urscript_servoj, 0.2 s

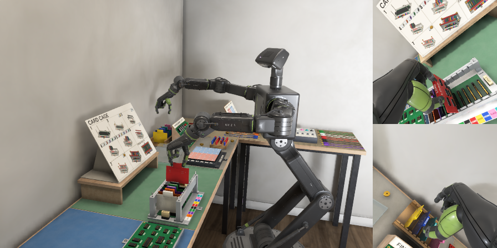R joints 95 46 -87 72 -109 66 -145, 649 -318 229, -1 0 -100, 99 -10 -1, 39, tips 15 10 124, 15 84 125, 6 44 74, -10 40 66, -22 39 59. L joints 105 76 -105 85 98 -53 -9, 526 459 189, 1 1 -100, -96 26 0, 21, tips 15 -22 124, 14 -70 125, 7 -45 63, -10 -43 56, -22 -42 51. Torso joints 407. Base. Camera 480 1730 702, 1 -97 -26, -100 -1 2
servoj([1.6624, 0.8069, -1.5217, 1.2650, -1.9000, 1.1592, -2.5240]) # right
rq_move(152) # right
set_thumb([0.015, 0.010, 0.124]) # right
set_index([0.015, 0.084, 0.125]) # right
set_middle([0.006, 0.044, 0.074]) # right
set_ring([-0.010, 0.040, 0.066]) # right
set_little([-0.022, 0.039, 0.059]) # right
servoj([1.8289, 1.3290, -1.8299, 1.4842, 1.7147, -0.9201, -0.1510]) # left
rq_move(199) # left
set_thumb([0.015, -0.022, 0.124]) # left
set_index([0.014, -0.070, 0.125]) # left
set_middle([0.007, -0.045, 0.063]) # left
set_ring([-0.010, -0.043, 0.056]) # left
set_little([-0.022, -0.042, 0.051]) # left
set_torso([0.407])
set_base([0.000, 0.000, 0.0000])

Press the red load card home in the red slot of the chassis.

rq_move(151) # right
set_thumb([0.014, 0.009, 0.124]) # right
set_ring([-0.010, 0.041, 0.066]) # right
set_little([-0.021, 0.039, 0.059]) # right
rq_move(240) # left
set_thumb([0.017, -0.058, 0.110]) # left
set_index([0.021, -0.034, 0.109]) # left
set_little([-0.021, -0.042, 0.051]) # left
set_base([0.000, 0.000, -0.0001])
